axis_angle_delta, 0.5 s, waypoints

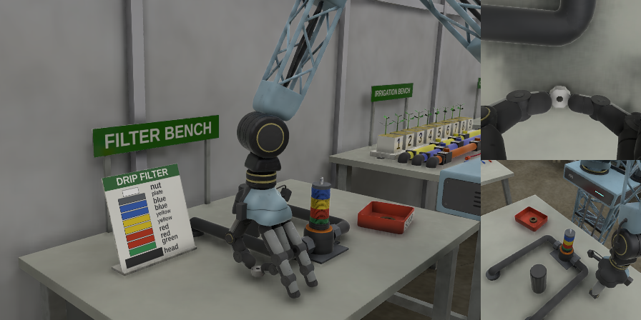R 434 436 22, 0 0 -100, -100 -9 -1, 18, tips 0 -23 158, 30 107 170, 0 19 160, -30 108 170. Camera -202 1107 448, 70 -68 -21, -69 -72 1

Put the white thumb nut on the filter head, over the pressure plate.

position: 0.1 -4.4 10.1; rotation: -0.01 -0.01 1.00 10.4; gripper: 0.3; thumb: 0.0 0.8 -0.4; index: 0.0 -1.0 0.5; middle: 0.0 -1.1 -0.6; ring: 0.0 -0.7 0.3
